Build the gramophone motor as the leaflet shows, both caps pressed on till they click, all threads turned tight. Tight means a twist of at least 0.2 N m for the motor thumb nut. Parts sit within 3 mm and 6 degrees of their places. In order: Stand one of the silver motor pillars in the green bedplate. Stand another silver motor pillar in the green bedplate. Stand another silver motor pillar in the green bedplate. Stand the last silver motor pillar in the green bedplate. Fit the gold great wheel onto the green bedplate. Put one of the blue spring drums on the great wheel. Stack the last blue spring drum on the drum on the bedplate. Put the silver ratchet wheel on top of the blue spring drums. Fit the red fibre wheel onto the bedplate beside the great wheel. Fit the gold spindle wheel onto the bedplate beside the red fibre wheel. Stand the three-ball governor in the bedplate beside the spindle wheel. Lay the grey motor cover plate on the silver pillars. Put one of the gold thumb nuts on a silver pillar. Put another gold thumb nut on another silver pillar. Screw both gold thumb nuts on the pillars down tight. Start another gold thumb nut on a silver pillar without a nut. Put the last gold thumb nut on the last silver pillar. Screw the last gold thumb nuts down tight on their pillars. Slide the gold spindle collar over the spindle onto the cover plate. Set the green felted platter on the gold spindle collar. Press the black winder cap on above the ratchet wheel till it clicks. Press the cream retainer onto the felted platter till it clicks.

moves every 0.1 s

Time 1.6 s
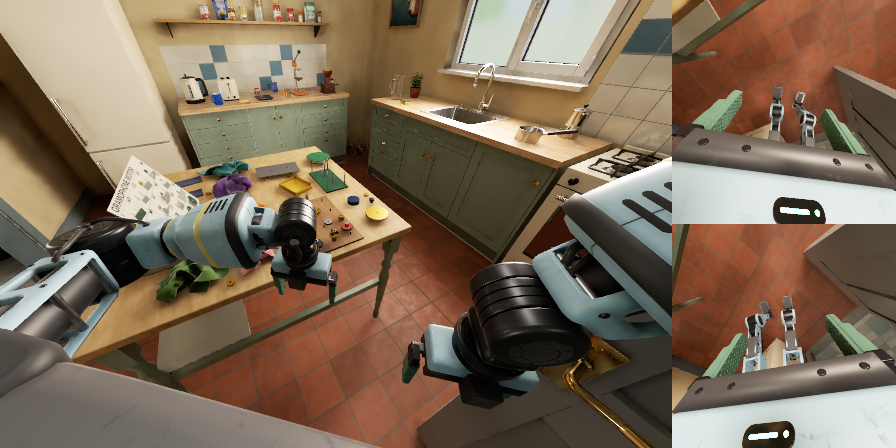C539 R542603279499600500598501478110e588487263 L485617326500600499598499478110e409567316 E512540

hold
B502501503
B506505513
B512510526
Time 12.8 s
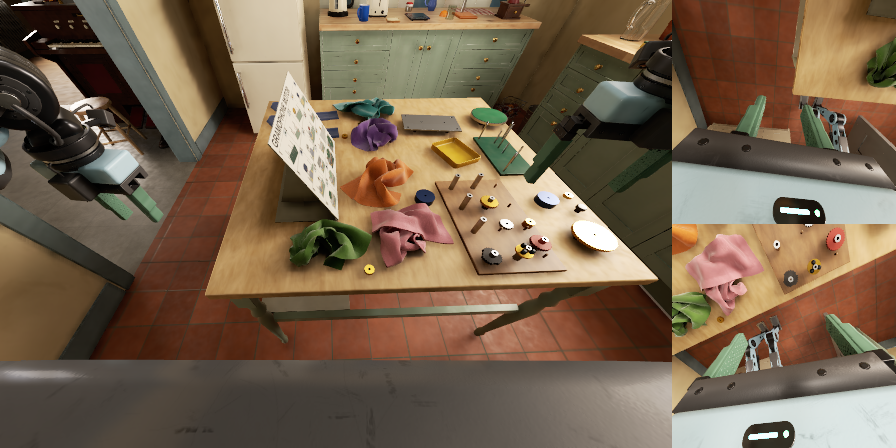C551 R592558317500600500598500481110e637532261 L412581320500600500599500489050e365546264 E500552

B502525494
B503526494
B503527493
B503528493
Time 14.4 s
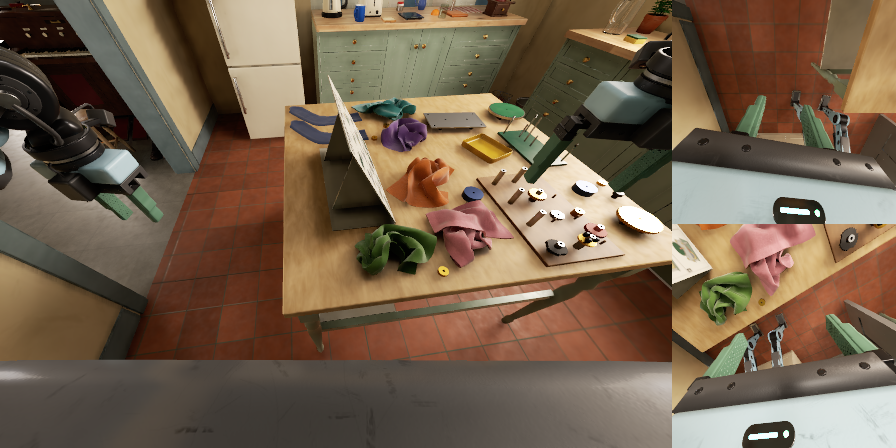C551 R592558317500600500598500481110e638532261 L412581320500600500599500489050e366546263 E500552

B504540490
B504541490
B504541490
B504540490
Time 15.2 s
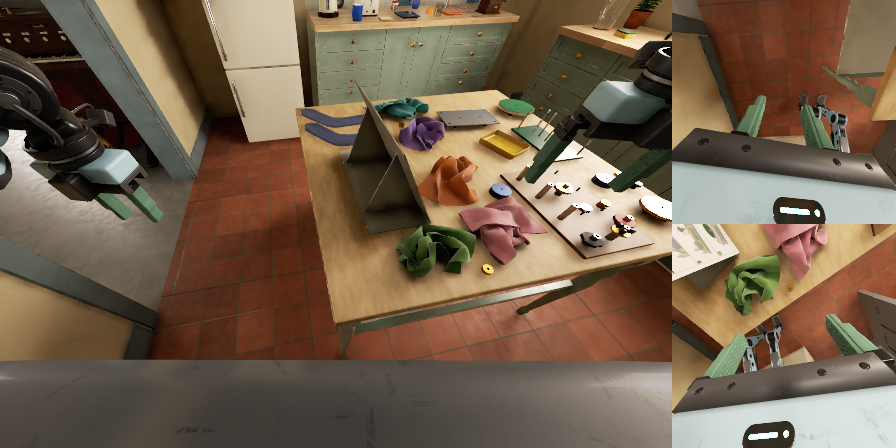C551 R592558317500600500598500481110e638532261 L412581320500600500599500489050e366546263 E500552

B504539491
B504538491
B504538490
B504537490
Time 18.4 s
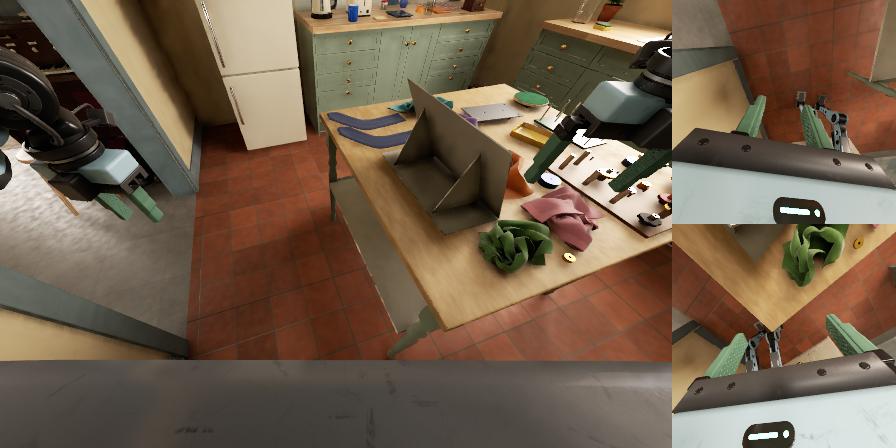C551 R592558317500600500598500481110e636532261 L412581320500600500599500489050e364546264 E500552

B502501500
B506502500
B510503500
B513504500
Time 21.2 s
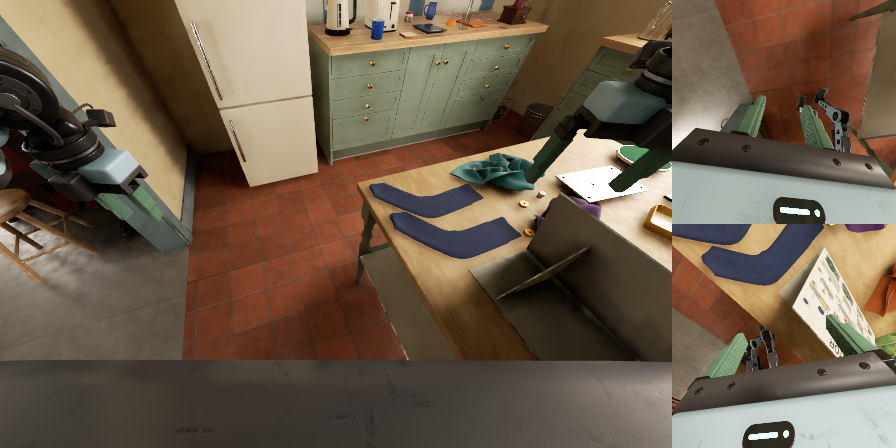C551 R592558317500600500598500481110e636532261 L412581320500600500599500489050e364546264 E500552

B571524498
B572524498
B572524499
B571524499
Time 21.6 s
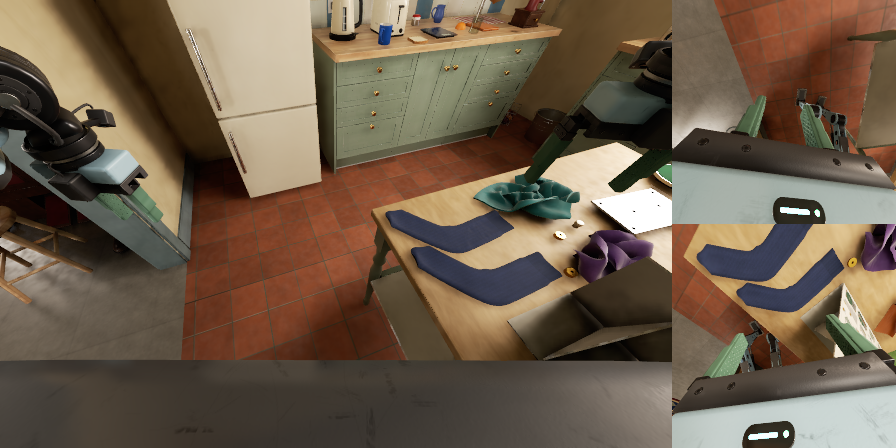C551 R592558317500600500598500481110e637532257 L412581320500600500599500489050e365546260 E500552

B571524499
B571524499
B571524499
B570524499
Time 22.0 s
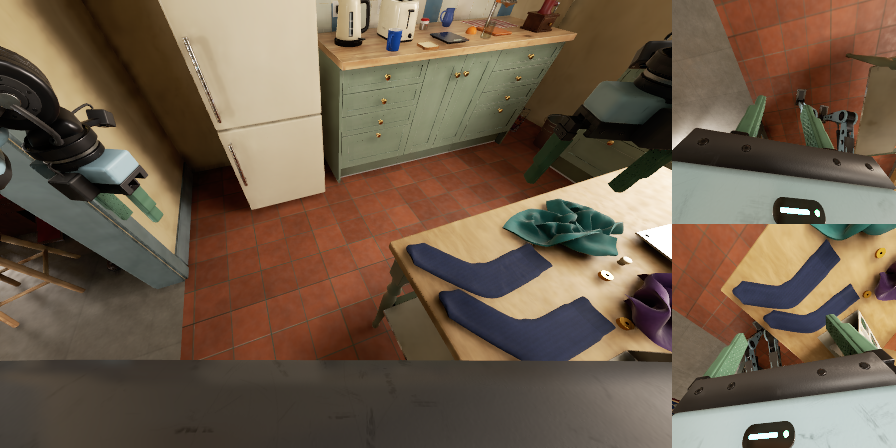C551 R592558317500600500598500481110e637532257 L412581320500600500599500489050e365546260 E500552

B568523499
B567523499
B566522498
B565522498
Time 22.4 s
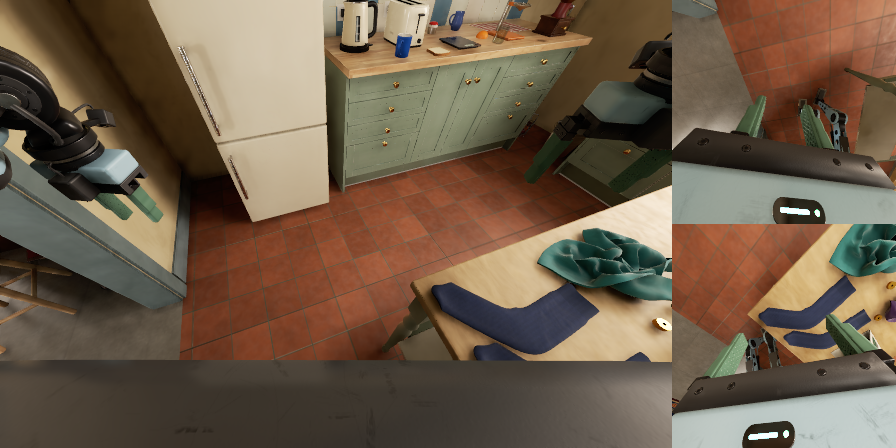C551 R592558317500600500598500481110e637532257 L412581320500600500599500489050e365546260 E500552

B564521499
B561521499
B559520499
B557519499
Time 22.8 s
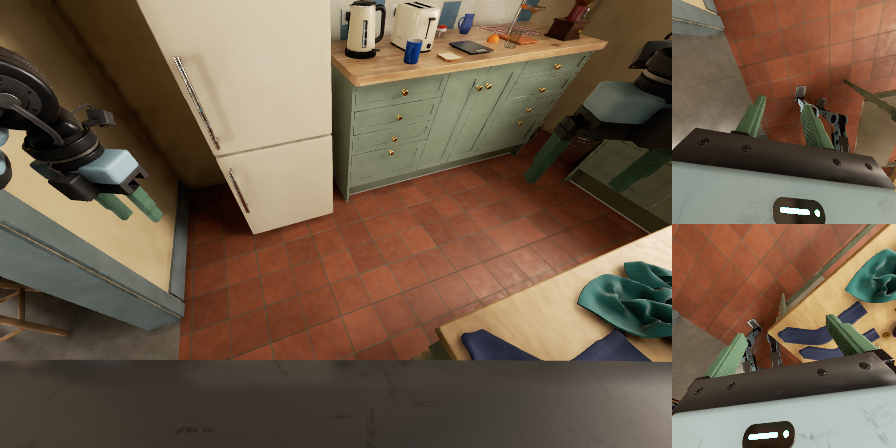C551 R592558317500600500598500481110e637532258 L412581320500600500599500489050e365546261 E500552

B555518499
B553518499
B550517499
B547516500
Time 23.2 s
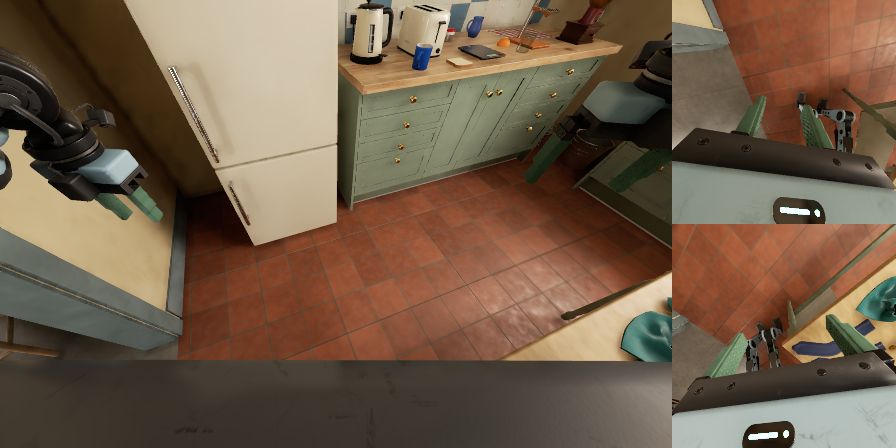C551 R592558317500600500598500481110e637532258 L412581320500600500599500489050e365546261 E500552

B545515500
B542514499
B539513499
B535512499
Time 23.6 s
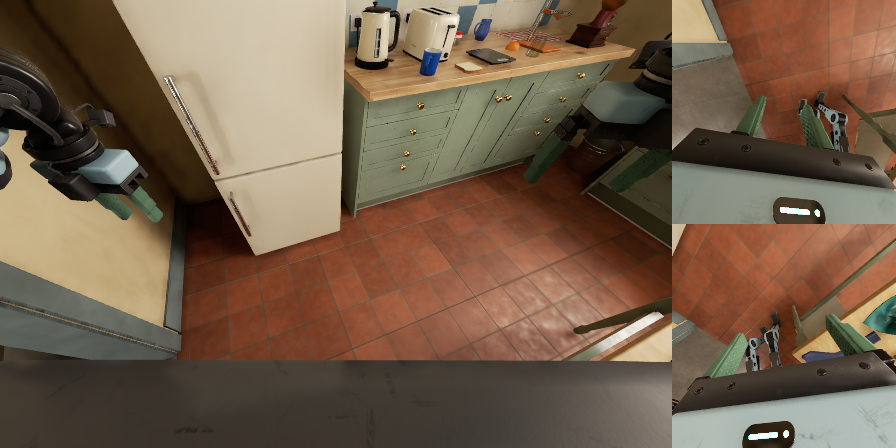C551 R592558317500600500598500481110e637532259 L412581320500600500599500489050e365546262 E500552

B532511499
B529510500
B526509500
B522508500
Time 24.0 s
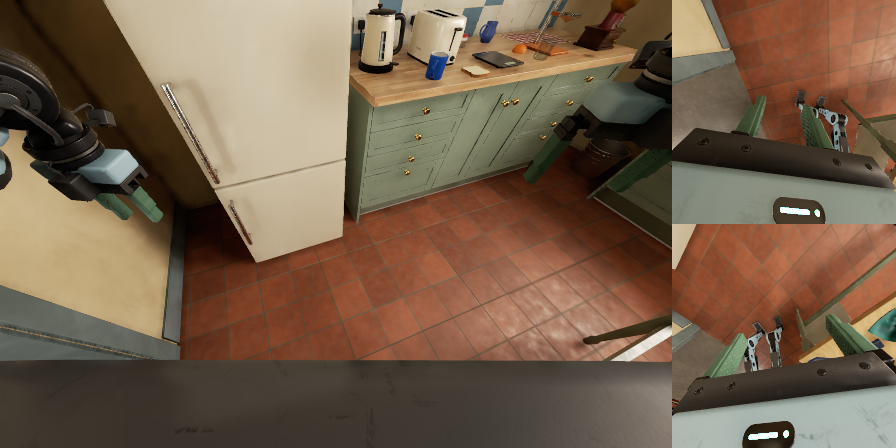C551 R592558317500600500598500481110e637532259 L412581320500600500599500489050e364546262 E500552

B519506499
B515505500
B511504500
B508503500
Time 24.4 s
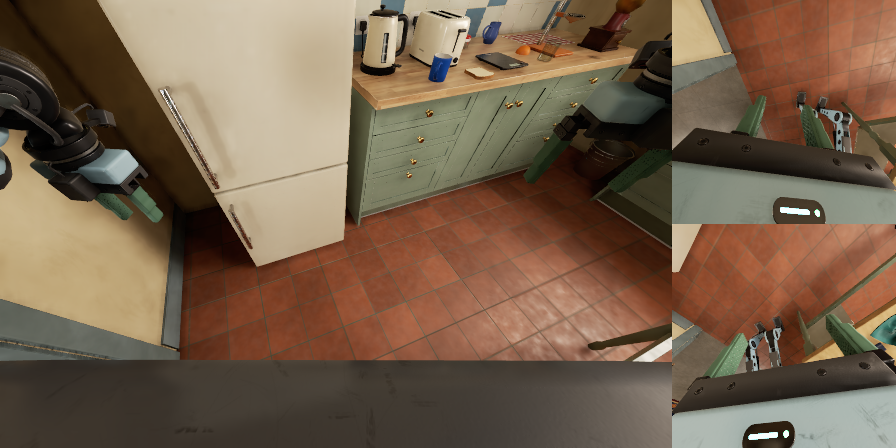C551 R592558317500600500598500481110e636532260 L412581320500600500599500489050e364546263 E500552

hold
B503500498
B506499493
B513499486
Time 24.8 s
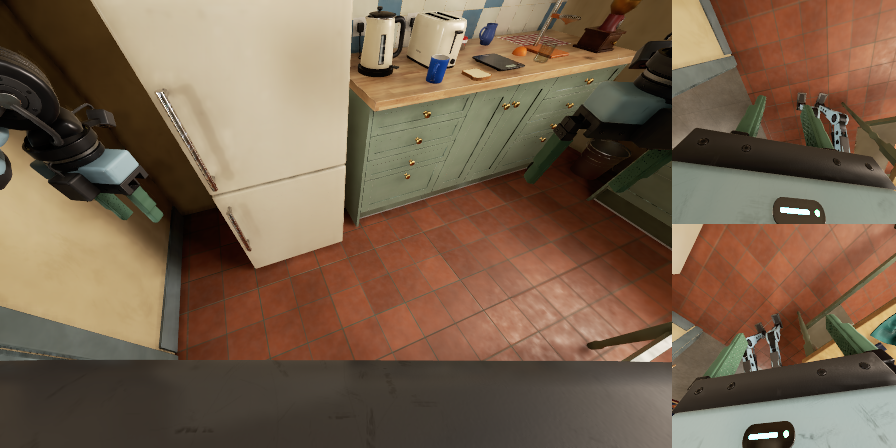C551 R592558317500600500598500481110e636532262 L412580320500600500599500489050e364546263 E500552

B521499478
B528498471
B535497463
B541496456
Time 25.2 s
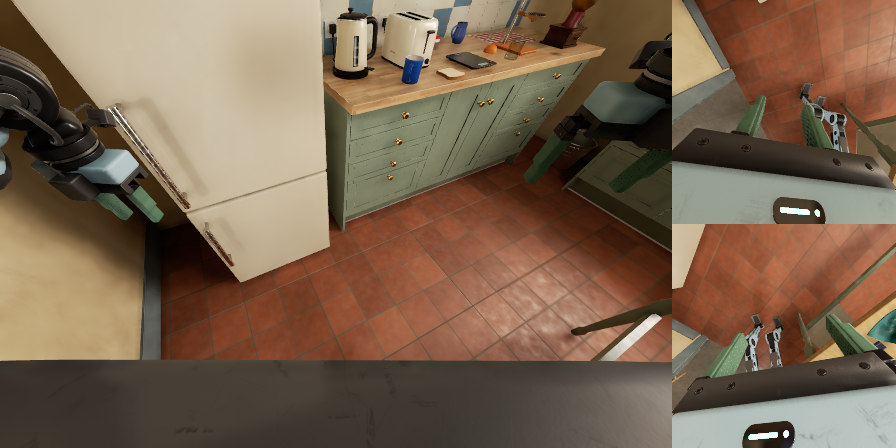C551 R592558317500600500598500481110e635532261 L412581320500600500599500489050e363546260 E500552

B547495450
B552495445
B557494439
B561493434
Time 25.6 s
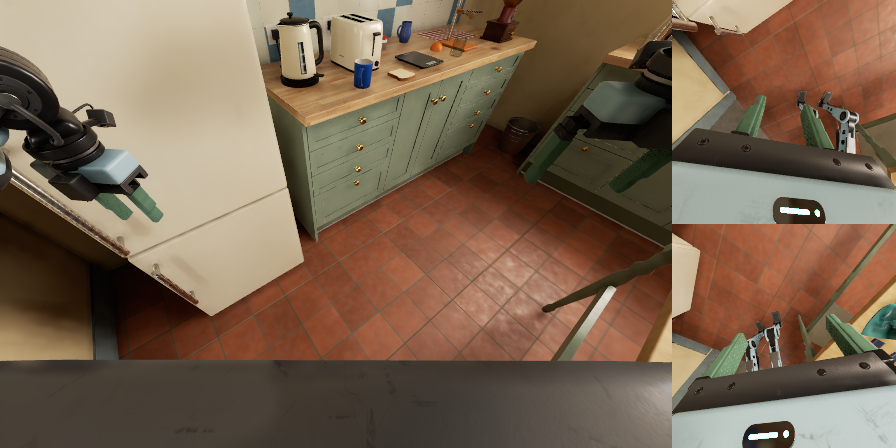C551 R592558317500600500598500481110e635532261 L413581320500600500599500489050e363546257 E500552

B564492431
B566492428
B569491426
B570491424
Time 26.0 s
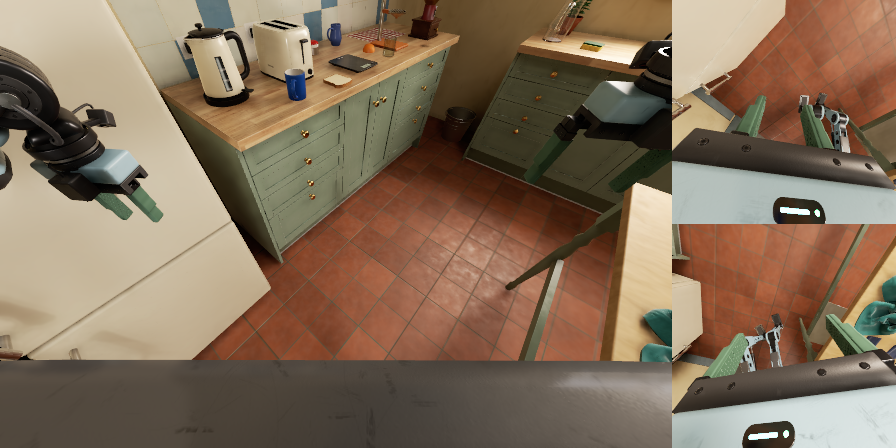C551 R592558317500600500598500481110e635532261 L412581320500600500599500489050e363546256 E500552

B571491423
B571491423
B570491425
B568491427
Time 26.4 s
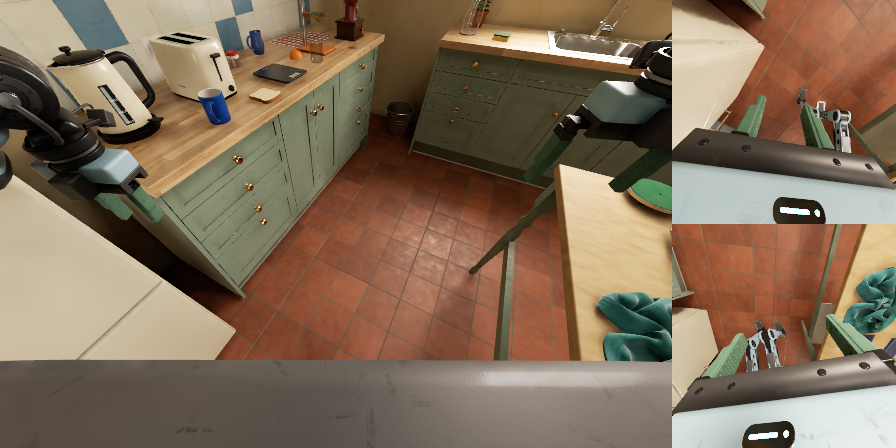C551 R592558317500600500598500481110e635532260 L412581320500600500599500489050e362546256 E500552

B565492429
B562493432
B559493437
B555494441
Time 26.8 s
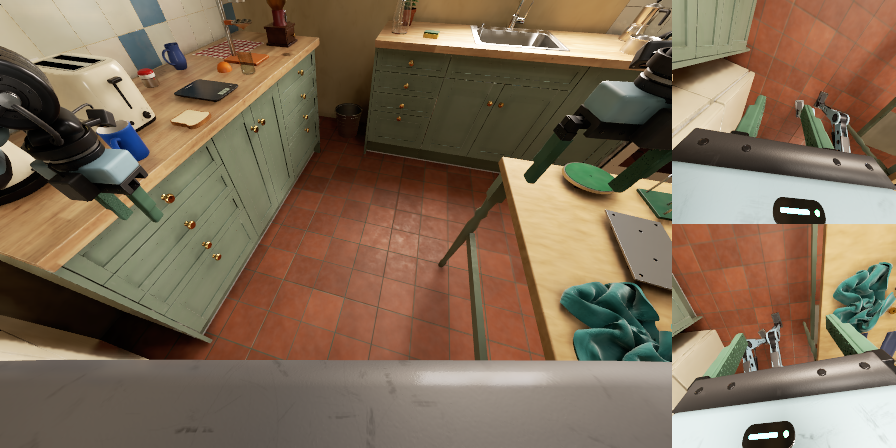C551 R592558317500600500598500481110e635532261 L412581320500600500599500489050e363546258 E500552

B549495446
B544496453
B538496460
B531497466
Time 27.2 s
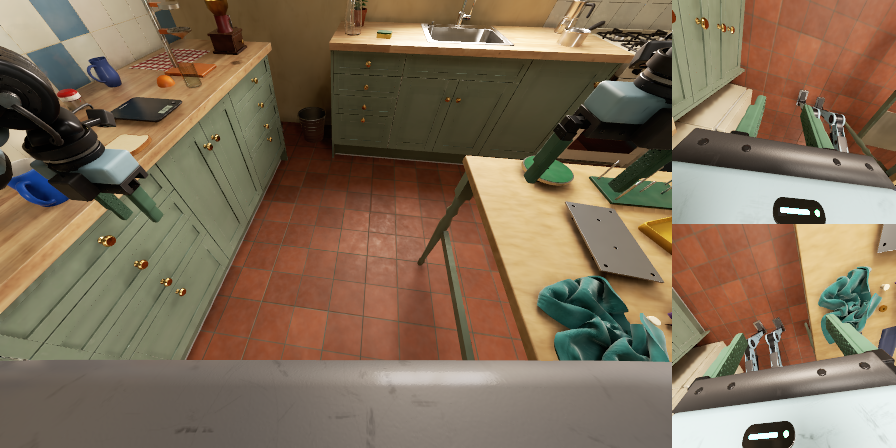C551 R592558317500600500598500481110e635532260 L412581320500600500599500490050e363546260 E500552

B524498473
B517499481
B510500489
hold
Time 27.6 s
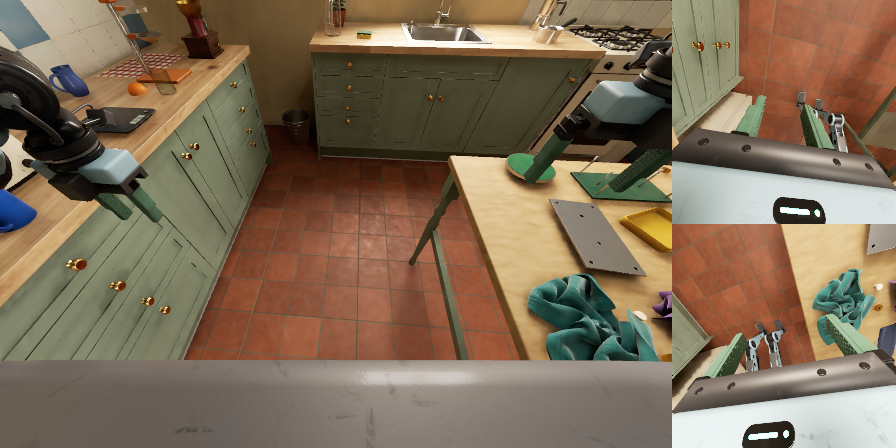C551 R592558317500600500598500481110e636532260 L412581320500600500599500490050e364546263 E500552

hold
hold
hold
hold
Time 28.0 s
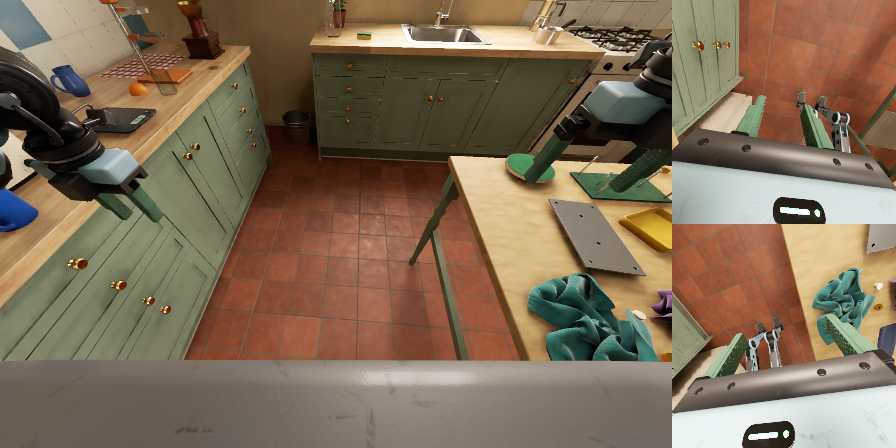C551 R592558317500600500598500481110e636532261 L412581320500600500599500489050e364546264 E500552

hold
hold
hold
B502500499
B506501498
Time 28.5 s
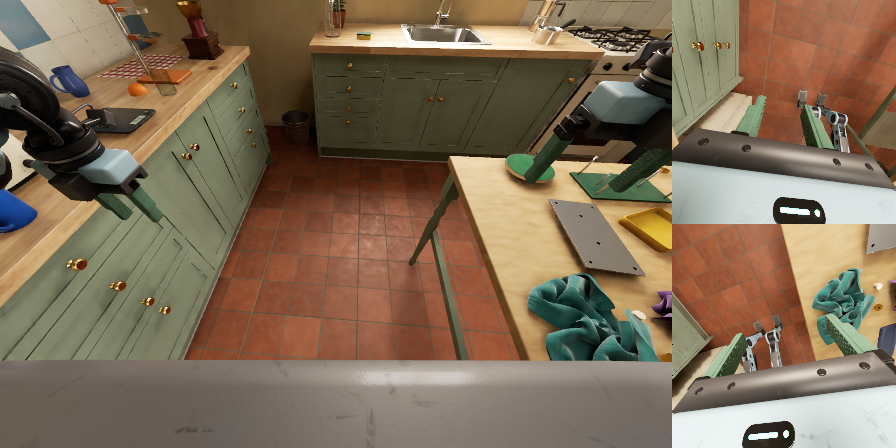C551 R592558317500600500598500481110e636532261 L412580320500600500599500489050e364546264 E500552

B512501496
B518502493
B524503491
B529503489
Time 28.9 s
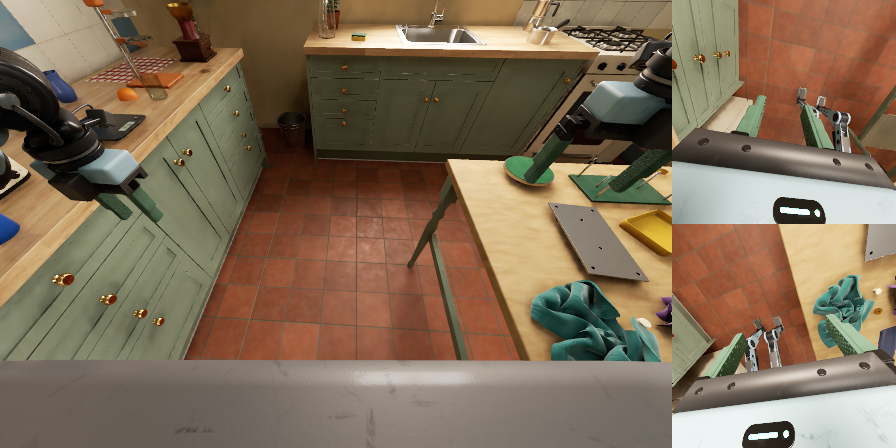C551 R592558317500600500598500481110e636532260 L412580320500600500599500489050e364546262 E500552

B534503487
B539504485
B544505483
B548505481
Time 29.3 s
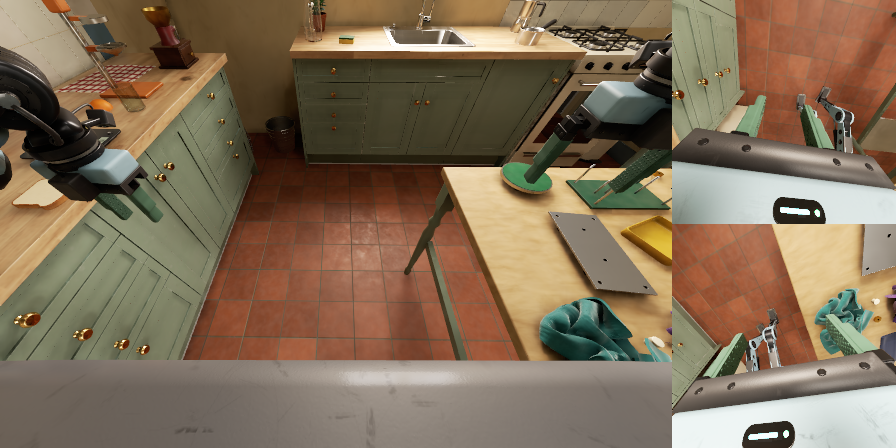C551 R592558317500600500598500481110e636532259 L412580320500600500599500489050e364546261 E500552

B552505480
B556505479
B560506477
B563506476
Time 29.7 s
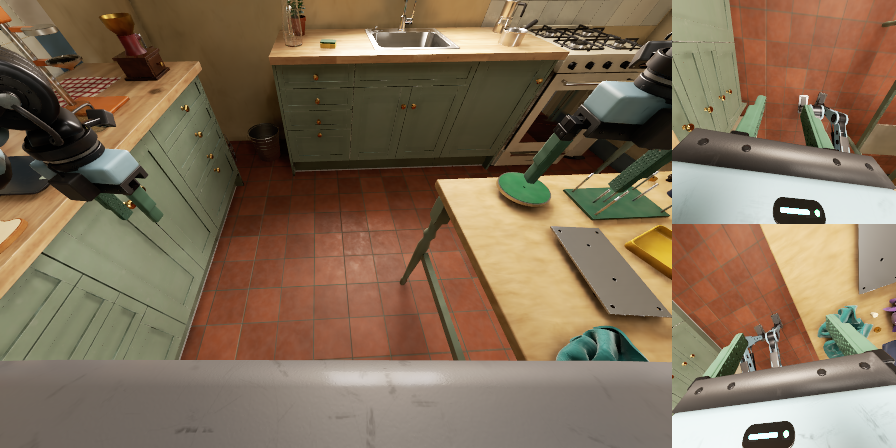C551 R592558317500600500598500481110e636532259 L412580320500600500599500489050e364546259 E500552

B566506475
B568506474
B570506473
B571507472
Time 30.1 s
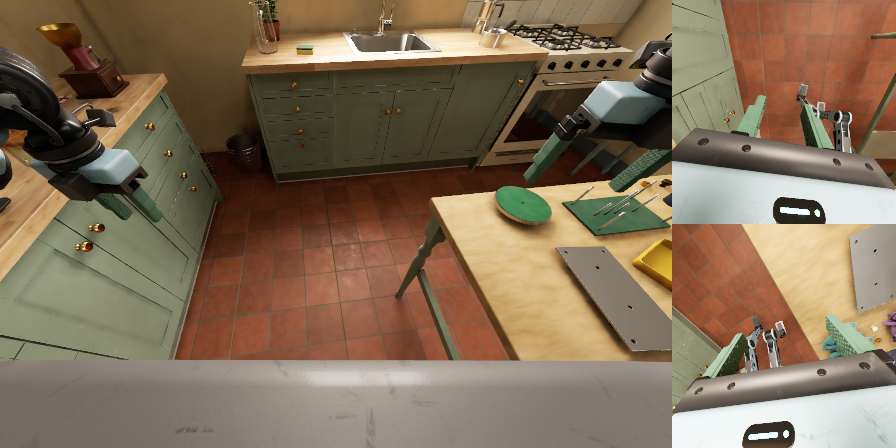C551 R592558317500600500598500481110e636532258 L412581320500600500599500489050e364546259 E500552

B573507472
B573507472
B573506472
B572506472
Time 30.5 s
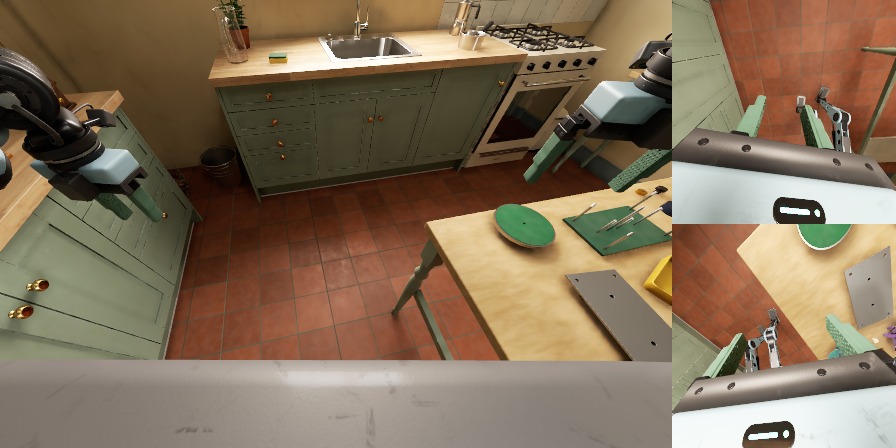C551 R592558317500600500598500481110e636532258 L412581320500600500599500489050e364546259 E500552

B571507473
B570507474
B569506474
B567506474
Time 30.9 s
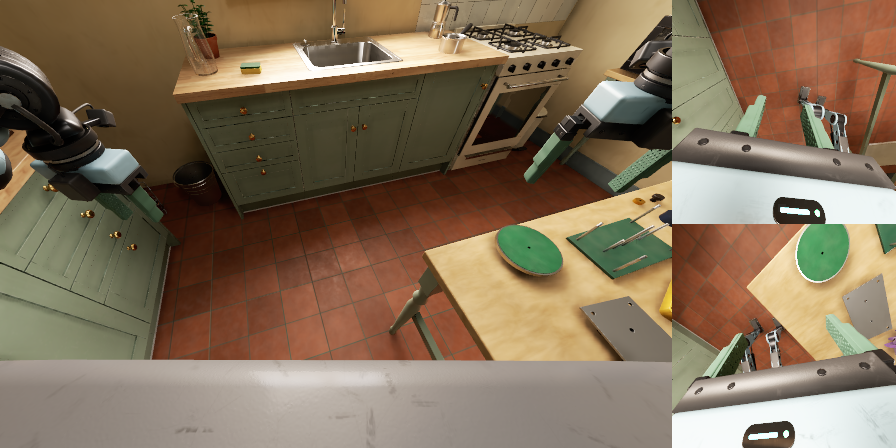C551 R592558317500600500598500481110e636532258 L412581320500600500599500489050e364546259 E500552

B564506475
B561506477
B558506478
B554505479
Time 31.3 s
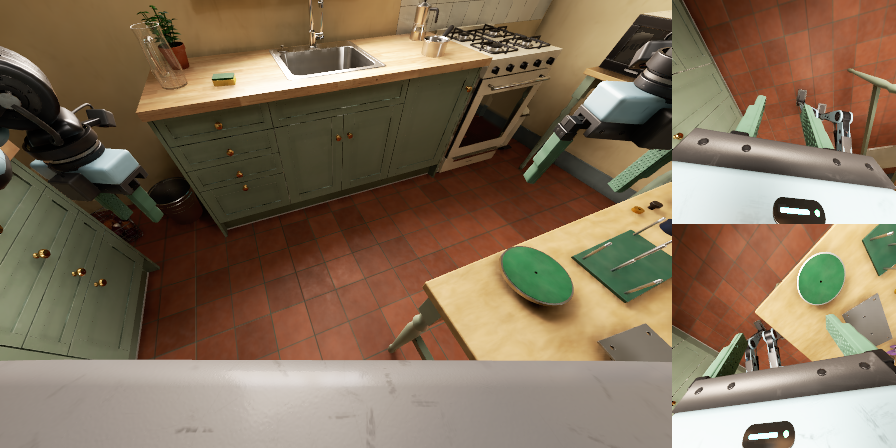C551 R592558317500600500598500481110e636532259 L412581320500600500599500489050e364546260 E500552

B550505481
B545505483
B541504484
B536503486
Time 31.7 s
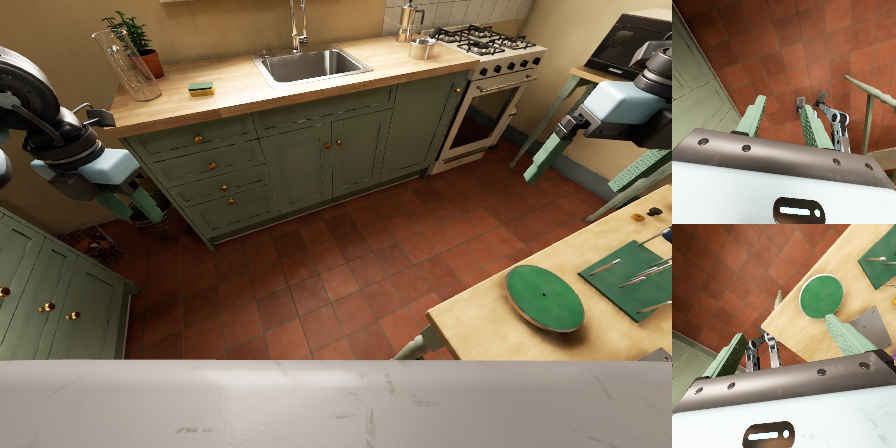C551 R592558317500600500598500481110e636532259 L412581320500600500599500489050e364546261 E500552

B531503488
B525503490
B520503492
B514502495
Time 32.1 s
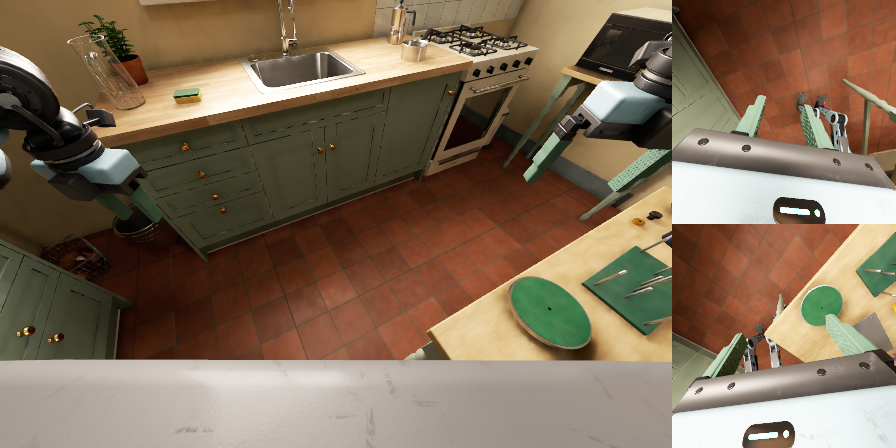C551 R592558317500600500598500481110e636532260 L412581320500600500599500489050e364546263 E500552

B508501497
hold
B502501498
B504503495
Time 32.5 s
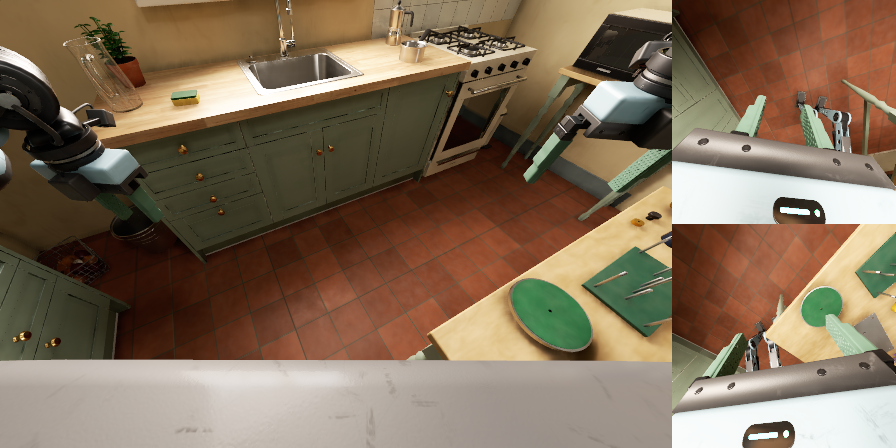C551 R592558317500600500598500481110e636532261 L412580320500600500599500489050e364546264 E500552

B506505490
B508506486
B511508483
B513510480
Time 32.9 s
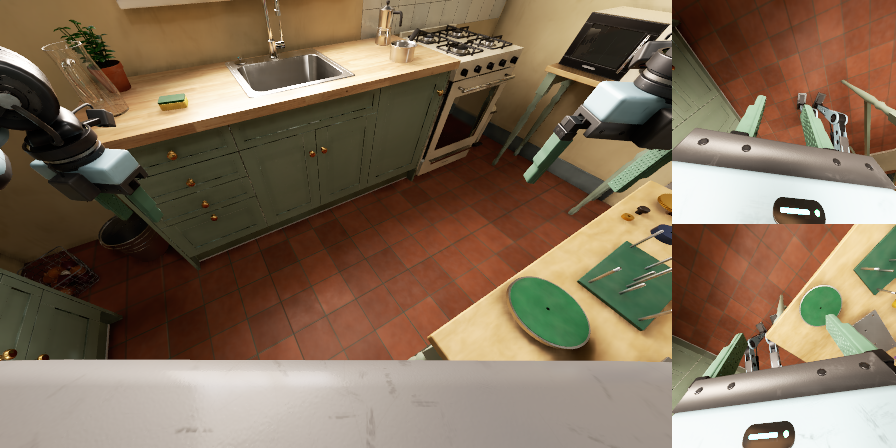C551 R592558317500600500598500481110e636532261 L412580320500600500599500489050e364546263 E500552

B515512476
B517514472
B520515468
B522517465
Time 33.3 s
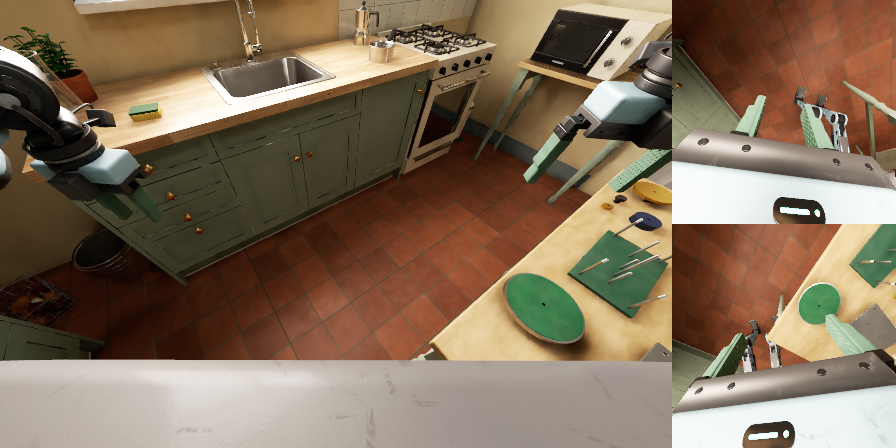C551 R592558317500600500598500481110e636532262 L412581320500600500599500489050e364546261 E500552

B524518462
B526519459
B528521455
B530523452
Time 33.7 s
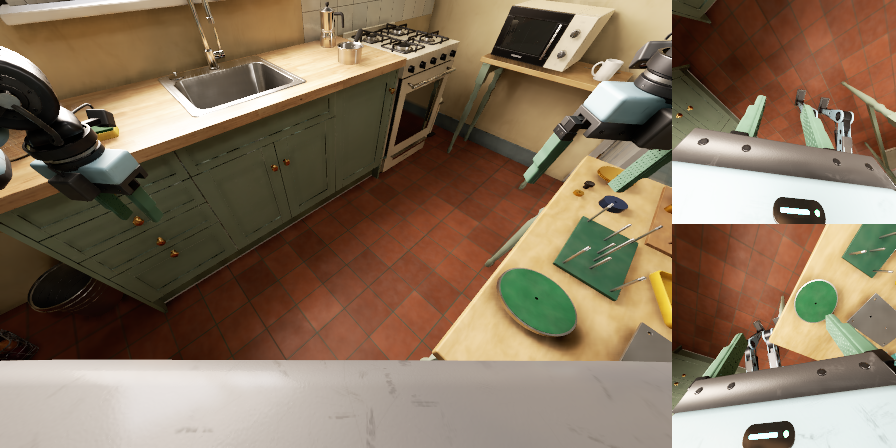C551 R592558317500600500598500481110e636532262 L412580320500600500599500489050e364546260 E500552

B532524449
B534525446
B536526443
B538527441
